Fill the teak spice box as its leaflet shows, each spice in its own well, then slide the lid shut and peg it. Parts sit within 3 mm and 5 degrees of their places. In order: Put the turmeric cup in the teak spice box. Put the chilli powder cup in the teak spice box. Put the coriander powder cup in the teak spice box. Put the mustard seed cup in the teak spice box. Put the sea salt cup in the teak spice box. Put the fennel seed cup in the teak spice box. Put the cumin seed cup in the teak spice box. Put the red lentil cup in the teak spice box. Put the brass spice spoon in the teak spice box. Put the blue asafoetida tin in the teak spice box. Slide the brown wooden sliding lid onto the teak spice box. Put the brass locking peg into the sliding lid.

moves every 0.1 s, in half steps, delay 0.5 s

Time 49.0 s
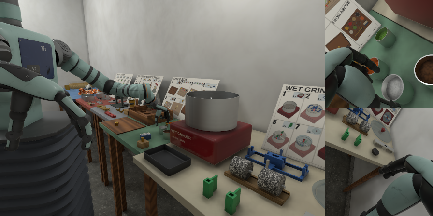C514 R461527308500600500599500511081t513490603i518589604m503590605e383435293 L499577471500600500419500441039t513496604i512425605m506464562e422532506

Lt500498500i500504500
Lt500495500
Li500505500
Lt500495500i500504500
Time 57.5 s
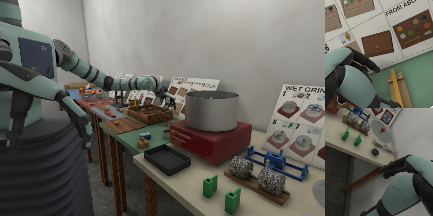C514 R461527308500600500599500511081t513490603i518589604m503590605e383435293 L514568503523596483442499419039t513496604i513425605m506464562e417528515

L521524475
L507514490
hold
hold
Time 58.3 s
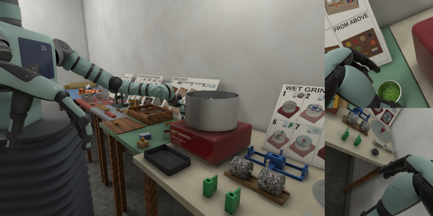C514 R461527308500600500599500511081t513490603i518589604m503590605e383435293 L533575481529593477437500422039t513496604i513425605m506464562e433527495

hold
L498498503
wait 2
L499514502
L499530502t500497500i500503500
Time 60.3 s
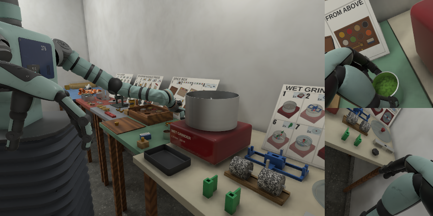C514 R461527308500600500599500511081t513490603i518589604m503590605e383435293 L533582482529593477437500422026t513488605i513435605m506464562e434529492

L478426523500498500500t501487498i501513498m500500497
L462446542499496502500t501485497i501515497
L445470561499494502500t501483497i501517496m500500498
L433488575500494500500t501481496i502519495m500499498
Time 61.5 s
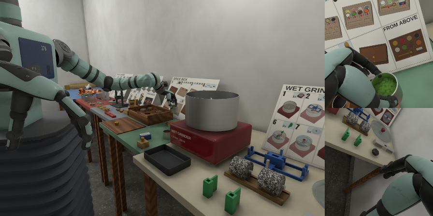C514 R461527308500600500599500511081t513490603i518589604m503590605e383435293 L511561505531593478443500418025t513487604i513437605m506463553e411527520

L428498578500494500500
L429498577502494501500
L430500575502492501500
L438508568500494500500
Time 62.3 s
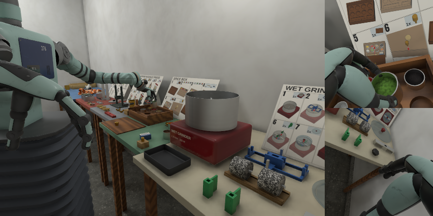C514 R461527308500600500599500511081t513490603i518589604m503590605e383435293 L482561538533593481451500413025t512487604i514436605m506463553e382517536

L498520499t501491499i500509499
hold
L498498499
hold
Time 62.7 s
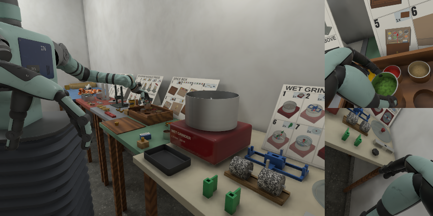C514 R460527308500600500599500511081t513490603i518589604m503590605e384435293 L471569550533593483455500411025t513487604i514436605m506463553e372516536

hold
L501504498
L501514498
L500516500
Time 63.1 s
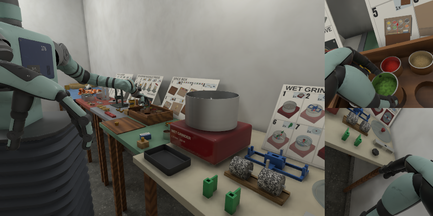C514 R461527308500600500599500511081t513490603i518589604m503590605e384435293 L471573550533593483455500411026t514487604i512436605m506463553e372518536

L500514500
L498518499
L498518499
L498510499
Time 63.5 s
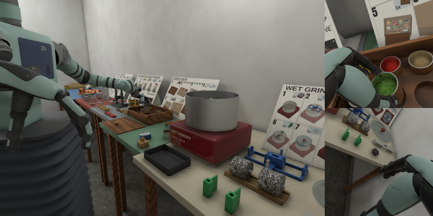C514 R461527308500600500599500511081t513490603i518589604m503590605e384435293 L471574550533593483455500411026t514487604i512436605m506463553e373519535

hold
hold
hold
Lt500495499i501505499
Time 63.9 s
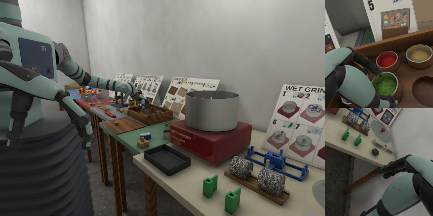C514 R461527308500600500599500511081t513490603i518589604m503590605e384435293 L472579550533593483455500411026t514487604i512436605m506463553e374522534

Lt499500500i500501500
Lt500501500i500499500
Lt500501500i500498500
Lt500502500i500498500
Lt500503500i500497500
Lt500505500i500495500m500501503
Lt500502500m500500505
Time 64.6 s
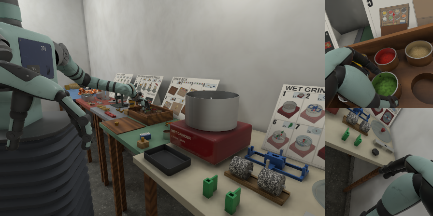C514 R461527308500600500599500511081t513490603i518589604m503590605e384435293 L472581550533593483455500411029t514489604i513434605m506463553e374523533

Lt499501500m500500505
Lm500500505
L498484499m500500504e500486507
L498462499m500500503
L502446491m500500502
L508440476500502503500
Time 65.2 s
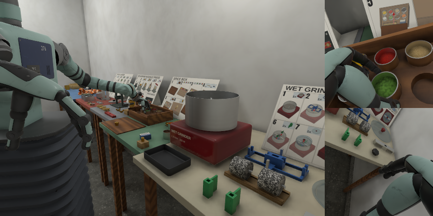C514 R461527308500600500599500511081t513490603i518589604m503590605e384435293 L472581550533593483455500411034t513493604i513429605m506463557e374523533

L517450450502504507500t500504500i500496500
L527472423504506508500
L531488406506506509500t500503500
L533494400505506511500
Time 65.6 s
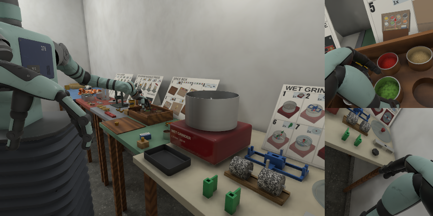C514 R461527308500600500599500511081t513490603i518589604m503590605e384435293 L472576550533593483455500411034t513493604i513429605m506463561e374520535

L535496399506508512500
L535496399506508512500e571530468
L535496399506508509500
L533496398506508509500
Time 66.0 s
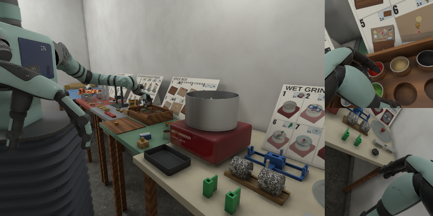C514 R461526308500600500599500511081t513490603i518589604m503590605e384435293 L476568537528595485452500412039t513496605i513425605m506463562e378519535

L532496399506506512500
L533496400506506512500
L533496400507508510500
L535496399507508510500e571514430
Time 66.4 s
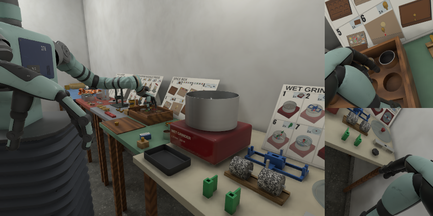C514 R461527308500600500599500511081t513490603i518589604m503590605e384435293 L484568515519597488448500415040t513496605i513425605m506463562e392526529

L533496400506506509500e569506426
L532496399507506508500e565504419
L531506404507506508500e558500418
L529520410505506506500e547496423
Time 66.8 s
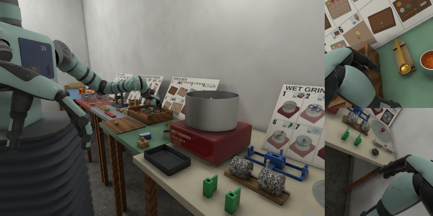C514 R461527308500600500599500511081t513490603i518589604m503590605e383435293 L492567492510599492443500418040t513496605i513425605m506463562e408534517

L523526428502504504500e535494439
L513528455
L505520476
hold
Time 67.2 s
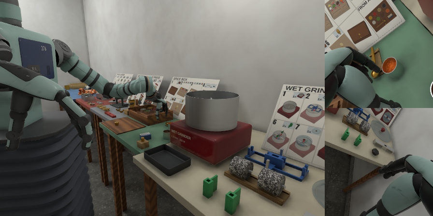C514 R461527308500600500599500511081t513490603i518589604m503590605e383435293 L499568470503600498439500421040t513496605i513425605m506463562e423536500

L497500500
hold
hold
L500516503
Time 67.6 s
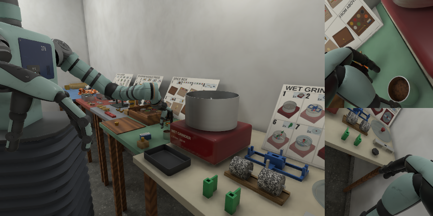C514 R461527308500600500599500511081t513490603i518589604m503590605e383435293 L504574456499600500438500422040t513496605i513425605m506463562e431535486

L499532504t500497500i500502500
L498534503
L498526503t500491500i500508500m500500499
L499512502t500497500i500503500m499500500
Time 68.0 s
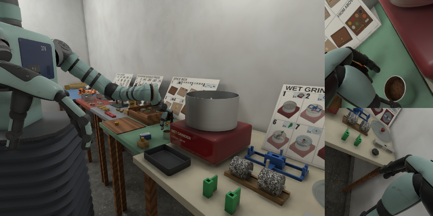C514 R461527308500600500599500511081t513490603i518589604m503590605e383435293 L504575456500600500438500422040t513496605i513425605m506463562e431535485

L499502502t500493500i500507500
Lt500502500i500499500m500500501
Lt500499500i500502500
Lt500497500i500505500
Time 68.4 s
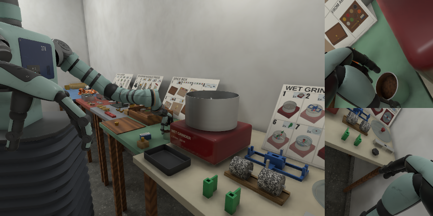C514 R461527308500600500599500511081t513490603i518589604m503590605e383435293 L504581456500600500438500422036t513494604i513427605m506463562e431536485

Li500505500
Lt500496500i500505500
Li500504499
Lt501489498i501512498m500500498
Lt501481496i502519496m500500497
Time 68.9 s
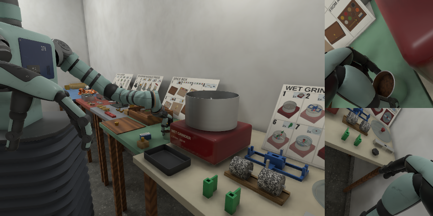C514 R461527308500600500599500511081t513490603i518589604m503590605e383435293 L505583456500600499438499422029t513490605i513432606m505463562e431536485

Lt501479495i502520495
L497494500t502478495i503521495m500500497
L497472500
L498446503t501479496m500500497e506490505
L496424505e508488506
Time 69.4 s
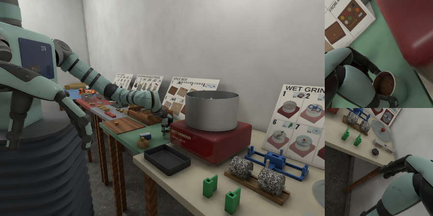C514 R461527308500600500599500511081t513490603i518589604m503590605e383435293 L505583456500600499438499422025t513488605i512436605m505463562e431536485

L496414509e506490505
L490428535502498501500t502480496m500500498e498496516
L481450563502494501500t502481496i501520495m500500498e485502534
L473474587500492500500i501519496m500500498e472506551
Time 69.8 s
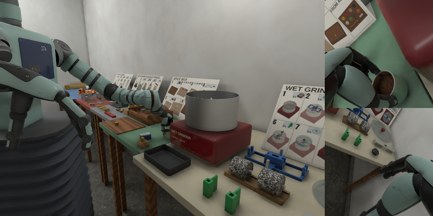C514 R461527308500600500599500511081t513490603i518589604m503590605e383435293 L504580456500600499438500422024t513486604i513436605m505463558e431536485

L470490602500490500500t502482496i501518496m500500498e461504563
L468496608502490501500m500499498e459500566
L469498606502490501500t501483497i502517496e457494565
L469498606500490500500e455490564
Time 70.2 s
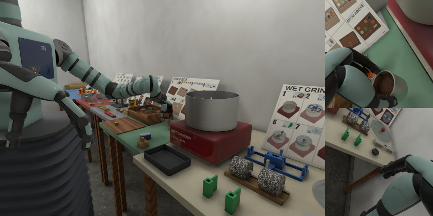C514 R461527308500600500599500511081t513490603i518589604m503590605e383435293 L503564459500600500438500422024t512486605i514436605m505463556e431534487

L467496605500490500500e454486563
L467498605500490500500e453482560
L469498606500490500500
L469498606502490501500t501481496i503518496
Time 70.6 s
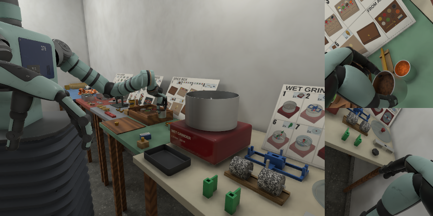C514 R461527308500600500599500511081t513490603i518589604m503590605e383435293 L497561483500600500444500417024t513486604i512436605m505463553e420535504

L467498605502490501500i503519496
L468498601500490500500i502519496
L470504595500492500500t501480496
L477526572503494500500
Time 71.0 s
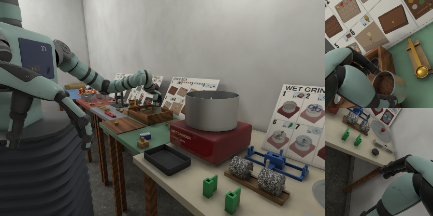C514 R461527308500600500599500511081t513490603i518589604m503590605e383435293 L491561503500600499450500414025t513487605i512436605m505462553e412532515

L486546547503496500500
L492548521t501481496
L496540505500498500500t501482496i502518496e495506496
L498522499
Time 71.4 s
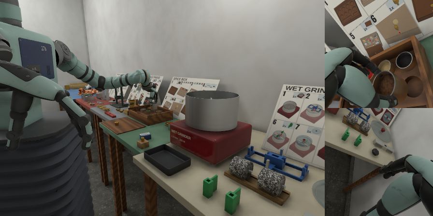C514 R461527308500600500599500511081t513490603i518589604m503590605e383435293 L483562529500600499457499410024t513486605i513437605m505462553e400526527

Lt501483497i502517497
L497498498
Lt501484497
Li502516496
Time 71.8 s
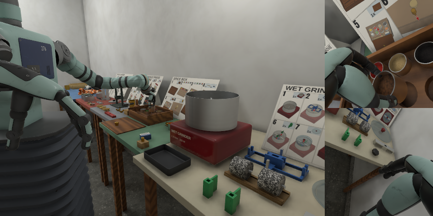C514 R461527308500600500599500511081t513490603i518589604m503590605e384435293 L481570538499600500459500409024t513486605i512436605m505462553e397527527

Lt501486498i502515497
L500496497t501487498i502514497
L501496496t501486497
Lt501483497i502516497
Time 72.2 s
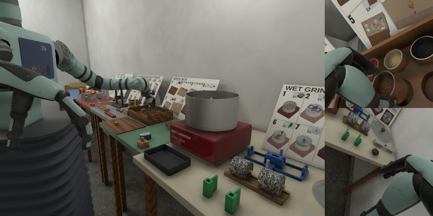C514 R461527308500600500599500511081t513490603i518589604m503590605e383435293 L481573538499600500460500408025t513486604i512436606m505462553e397527527

Lt501482496i502517496
Lt501480496i502519495
hold
L499502502
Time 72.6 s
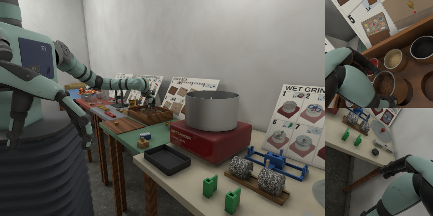C514 R461527308500600500599500511081t513490603i518589604m503590605e383435293 L481573538499600500460500408025t513487605i513436605m505462553e397527527

L498510503
L496516502
L497516500
L498516499
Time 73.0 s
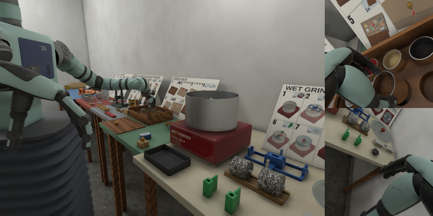C514 R461527308500600500599500511081t513490603i518589604m503590605e383435293 L481573537499600500460500408024t512487604i513437605m505462553e397528527

L498520499
L497516500
L497506500
hold
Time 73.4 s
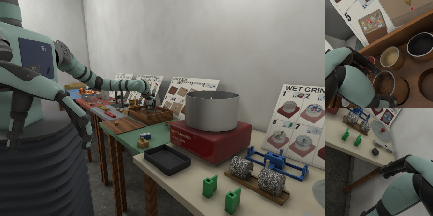C514 R461527308500600500599500511081t513490603i518589604m503590605e383435293 L481577538499600500460500408025t512487604i513437605m505462553e397528526

hold
Lt501490499i501510499
Lt500501500i500501500
Li500499500
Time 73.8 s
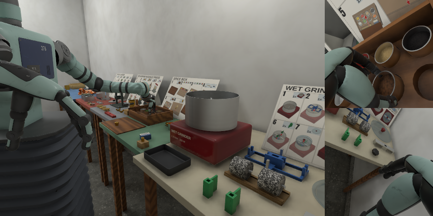C514 R461527308500600500599500511081t513490603i518589604m503590605e383435293 L481581538499600500460500408025t512487604i513437605m505462553e397530525

Lt500501500i500499500
Lt500502500i500498500
Lt500502500i500498500
Lt500505500i500494500m500501503
Lt500503500i500495500m500500505
Lm500500505
Lm500500505
L500486500m500500504
L500464500m500501504
L503448492
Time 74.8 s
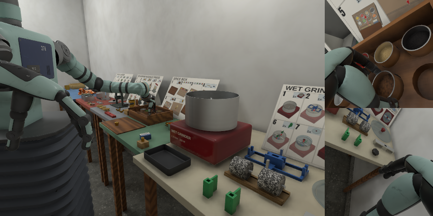C514 R461527308500600500599500511081t513490603i518589604m503590605e383435293 L481581538499600500460500408032t512492604i513431606m505463554e397530525

L510440480
L521450461t501504500i500496500
L535472439500500500500
L545488422e556512461
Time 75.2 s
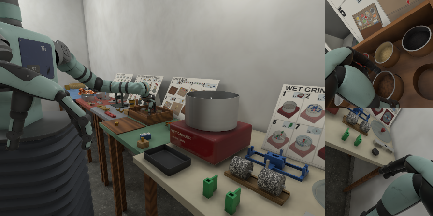C514 R461527308500600500599500511081t513490603i518589604m503590605e383435293 L481580538499600500460500408034t512493604i513429606m505463560e397530525

L548494414t500501500e560512455
L548496411
L549498412
L549496412
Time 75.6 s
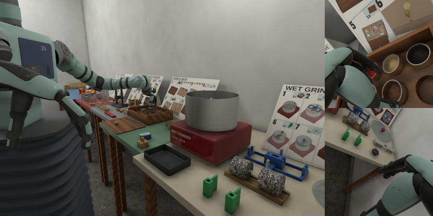C514 R461526308500600500599500511081t513490603i518589604m503590605e383435293 L484569533500600500460500408035t512494604i513428606m505464562e400528525

L548498411
L547506416
L544520423e549490444
L533528438
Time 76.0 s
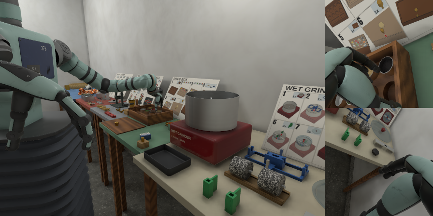C514 R461527308500600500599500511081t513490603i518589604m503590605e384435293 L494568515499600500460500408039t513496604i513425606m505464562e413531515

L521528461
L510518480
hold
L497500500
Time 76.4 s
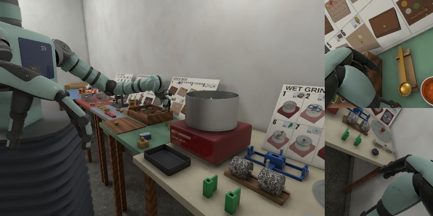C514 R461527308500600500599500511081t513490603i518589604m503590605e383435293 L506569496499600500460500408039t513496604i513425606m505464562e426532500

hold
hold
hold
hold
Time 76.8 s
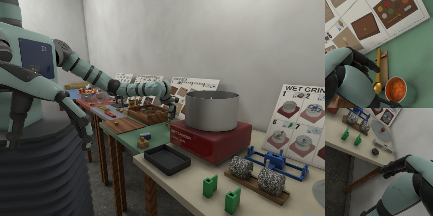C514 R461527308500600500599500511081t513490603i518589604m503590605e383435293 L512574486499600500460500408039t513496604i513425606m505464562e432531492

L495498504
hold
hold
L499496502
hold
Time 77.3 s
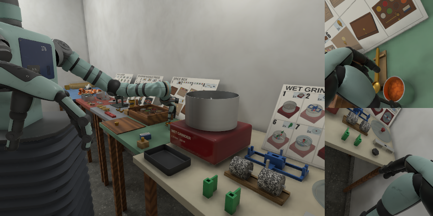C514 R461527308500600500599500511081t513490603i518589604m503590605e383435293 L512575485500600500460500409039t513496604i513425606m505464562e432531492

L499500502
L499514502
L499530502t500497500i500502500
L499532502t500496500i500504500
L499524502t500496500
